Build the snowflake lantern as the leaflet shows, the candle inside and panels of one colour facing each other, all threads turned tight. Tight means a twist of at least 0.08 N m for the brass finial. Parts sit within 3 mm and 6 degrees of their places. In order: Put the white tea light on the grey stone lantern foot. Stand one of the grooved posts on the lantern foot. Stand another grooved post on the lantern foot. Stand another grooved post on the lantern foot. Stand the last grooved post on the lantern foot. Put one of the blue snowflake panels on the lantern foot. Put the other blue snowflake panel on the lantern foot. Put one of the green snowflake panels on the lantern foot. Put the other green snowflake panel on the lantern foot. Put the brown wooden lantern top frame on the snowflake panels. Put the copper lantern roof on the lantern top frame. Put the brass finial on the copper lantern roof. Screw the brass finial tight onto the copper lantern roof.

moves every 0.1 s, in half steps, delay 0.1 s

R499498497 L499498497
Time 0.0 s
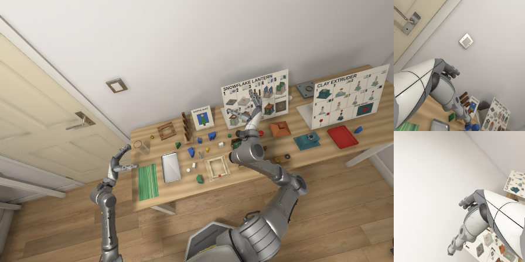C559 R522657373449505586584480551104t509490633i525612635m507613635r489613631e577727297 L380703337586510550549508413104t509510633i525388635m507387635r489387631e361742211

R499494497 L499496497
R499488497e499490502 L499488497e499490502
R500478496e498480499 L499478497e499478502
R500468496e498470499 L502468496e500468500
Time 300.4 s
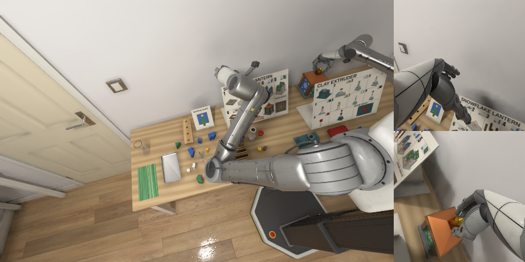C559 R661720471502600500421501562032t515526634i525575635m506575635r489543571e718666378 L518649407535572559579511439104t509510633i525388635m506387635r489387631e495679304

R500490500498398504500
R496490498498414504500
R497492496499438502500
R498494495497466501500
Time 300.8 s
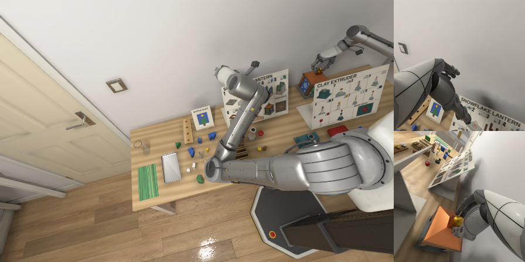C559 R661720472500600501401500490032t515526634i525575635m506575635r489543571e706654395 L518649407535572559579511439104t509510633i525388635m506387635r489387631e495679304

hold
hold
R501496498500500500500
hold
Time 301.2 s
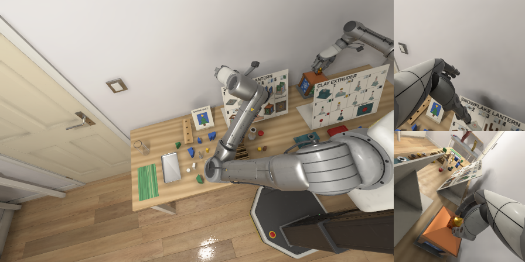C559 R661719472500600500402499480032t515526634i525575635m506575635r489543571e704653397 L518649407535572559579511439104t509510633i525388635m506387635r489387631e495679304

hold
hold
Rt500502500i500499500m501498500
Rt501505500i500496500m501495500
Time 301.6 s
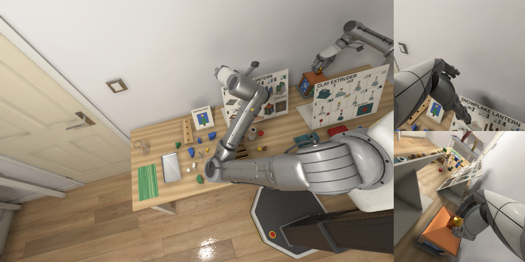C559 R660719472499600500402499480032t515526634i525575635m506575635r489543571e704653397 L518649407535572559579511439104t509510633i525388635m507387635r489387631e495679304

Rm500495500
Rt501504500i500496500m500495500
Rt501504500i500496500m500495500
Rt500501500i500496500m500495500
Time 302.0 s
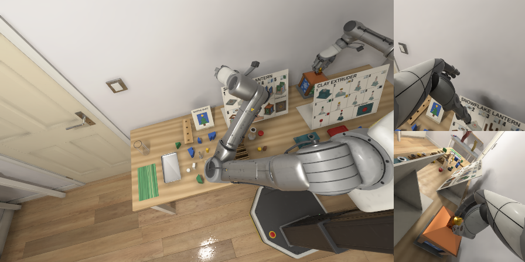C559 R661719472499600500402499480021t515531634i525570635m507568636r489543571e704653397 L518649407535572559579511439104t509510633i525388635m506387635r489387631e495679304

Rt500499500i500496500m500499500
Ri500495500
Rt500502500i501500500m500498499
Rt501511498i500497499m500494498r500500499
Rt502517496i499495498m499492497r500500497
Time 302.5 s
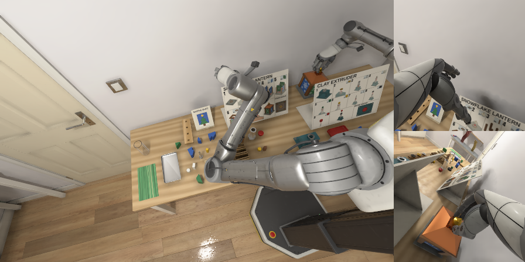C559 R661719472499600500402499480019t515531634i526567636m507567636r489543571e704653397 L518649407535572559579511439104t509510633i525388635m507387635r489387631e495679304

Rt502516495i498493498m499492497
Rt501516495i498492497m499491496r500500497
Rt501516495i499491497r500500497
R499498497501504498500t501516495i499491497m500491496r500500497
R499498497501524498500t501517495m500491497r500500497
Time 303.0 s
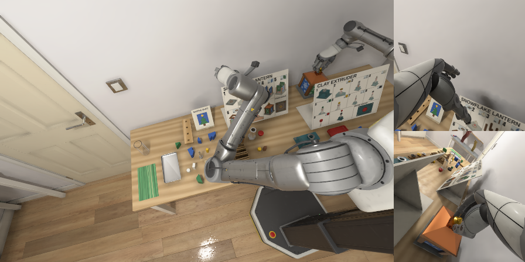C559 R661719472499600500402499480017t516533634i525566635m506566635r489544567e704653397 L518649407535572559579511439104t509510633i525388635m506387635r489387631e495679304

R500498496500550500500t501517495r500501497
R502500496500578500500t501519494i498491497r500501497
R502500496502598501500t502521493i498490497m500490496r500501497
R502500496502608501500t502522493m500489496r500501498e547552425
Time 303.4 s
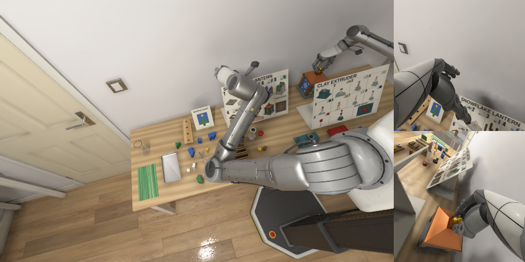C559 R661719472501600499403501523016t516533634i526566635m506565635r489544562e716659386 L518649407536572559579511439104t509510633i525388635m506387635r489387631e495679304

R498498495502608501500t502521493
R496498496502608501500t502521493r500502499e483576440
R495500497504610500500t502521493i498489496m499489495
R496498498503610499500t502521493
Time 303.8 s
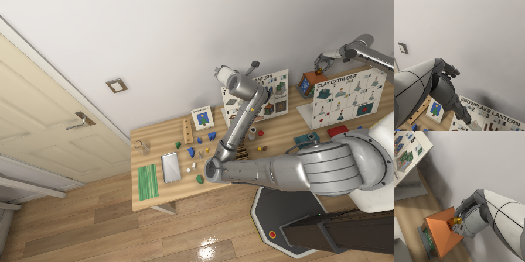C559 R661719472499600498448501586016t516533634i526566635m507565636r489546561e715674373 L518649407535572559579511439104t509510633i525388635m506387635r489387631e495679304

R496498498503610499500t502521493
R499498497502610496500t502522493
R499498497500610496500t502522493
R496498498499610497500t502522493
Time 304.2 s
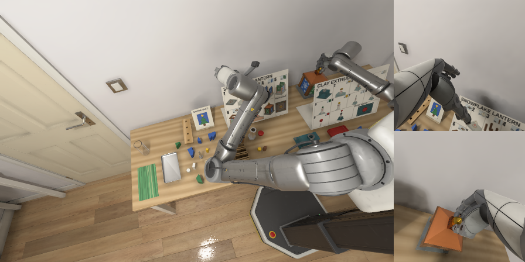C559 R661719472498600500516501599016t516533634i526566635m507565635r489547560e700684370 L518649407535572559579511439104t509510633i525388635m507387635r489387631e495679304

R496498498499606497500t502522493
R497498496500590496500t502522493e402484543
R497498496500568496500t501517495i498492498m500492497
R499498497499538497500t500506499i499497499m500497499
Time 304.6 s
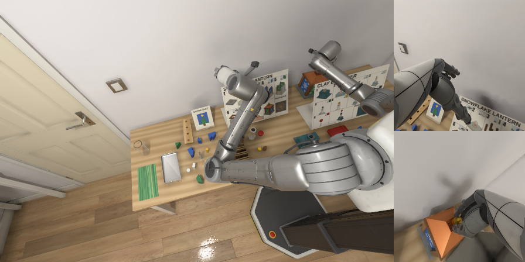C559 R661719472498600500579501562016t516533634i526566635m507565635r489547560e677686376 L518649407535572559579511439104t509510633i525388635m506387635r489387631e495679304

Rt500499500i500501500m500501500
hold
Ri500501500
R501498498t500499500i500501500m500501500
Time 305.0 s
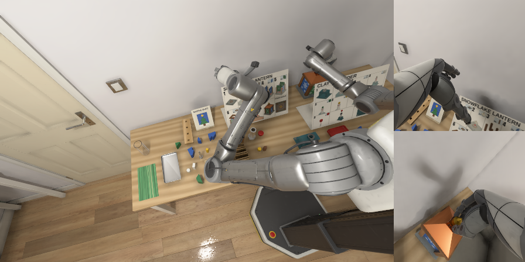C559 R660719472499600500588500548020t515531634i526567635m507567636r489547560e672684378 L518649407535572559579511439104t509510633i525388635m507387635r489387631e495679304

Rt500498500i500502500m500502500
Ri500502500
Rm500502500
Rt500500499m500501499
